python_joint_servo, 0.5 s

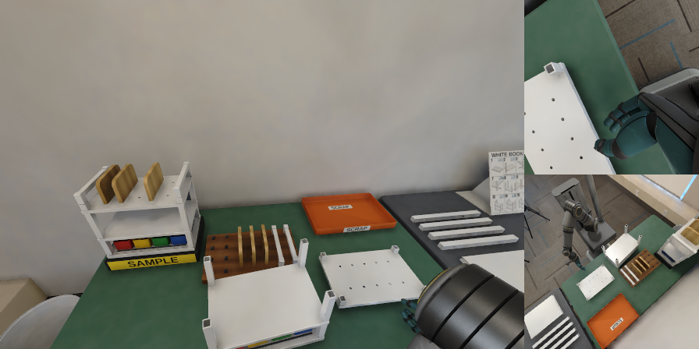R joints 52 11 -20 131 53 43 49, 290 -282 824, 90 21 -39, -35 -23 -91, 21, tips 13 22 105, 18 56 105, 4 56 105. Torso joints 443. Base. Camera 28 147 1439, 85 -10 -52, -12 -99 0
arm.servo_j([0.904, 0.191, -0.355, 2.291, 0.924, 0.752, 0.854])
arm.gripper.move(0.021)
arm.move_thumb(0.013, 0.022, 0.105)
arm.move_index(0.018, 0.056, 0.105)
arm.move_middle(0.004, 0.056, 0.105)
torso.move(0.443)
base.move(0.000, 0.000, 0.000)

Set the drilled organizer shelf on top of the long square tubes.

arm.servo_j([0.693, 0.229, -0.363, 2.298, 0.716, 0.566, 1.506])
arm.move_thumb(0.013, 0.023, 0.105)
arm.move_index(0.018, 0.056, 0.106)
